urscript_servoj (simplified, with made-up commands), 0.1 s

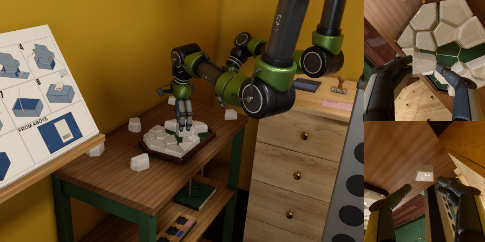R joints 26 -6 98 41 -93 108, 395 -285 65, -17 12 -98, -61 -79 1, 52, tips 0 -35 145, 12 34 147, -12 34 147. L joints -28 2 96 8 -73 161, 440 29 86, -17 18 -97, 68 -69 -24, 43, tips 0 30 145, 12 -30 146, -12 -30 147. Torso joints 743. Base. Camera -119 1072 641, 43 -80 -42, -87 -49 4
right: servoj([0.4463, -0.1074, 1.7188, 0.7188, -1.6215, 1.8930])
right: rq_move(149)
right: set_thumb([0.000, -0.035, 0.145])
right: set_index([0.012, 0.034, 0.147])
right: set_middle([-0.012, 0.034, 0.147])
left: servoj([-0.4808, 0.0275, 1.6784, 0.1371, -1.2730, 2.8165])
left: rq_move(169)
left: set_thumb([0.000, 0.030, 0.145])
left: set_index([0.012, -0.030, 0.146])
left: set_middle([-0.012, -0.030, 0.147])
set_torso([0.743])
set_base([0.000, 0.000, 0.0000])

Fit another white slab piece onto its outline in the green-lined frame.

right: servoj([0.4528, -0.1047, 1.6599, 0.7286, -1.5808, 1.8481])
right: set_index([0.012, 0.035, 0.147])
left: servoj([-0.4791, 0.0281, 1.6289, 0.1404, -1.2251, 2.8066])
left: rq_move(199)
left: set_thumb([0.000, 0.020, 0.143])
left: set_index([0.012, -0.021, 0.145])
left: set_middle([-0.012, -0.021, 0.145])
set_base([0.000, 0.000, -0.0001])
